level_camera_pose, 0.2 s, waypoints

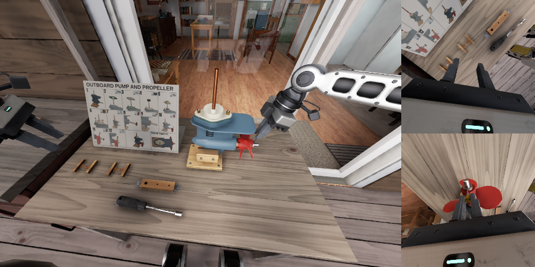R 208 335 336, -27 96 4, -11 1 -99, 13. L -407 276 251, 31 94 14, 42 0 -91, 42. Base. Head 5 45. Camera 509, 0 71 71, 100 0 0
R552584334473596504489501401013 L398569313531594514542500409042 B500500500 E500500

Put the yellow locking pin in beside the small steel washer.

R552585334473596503489500401000
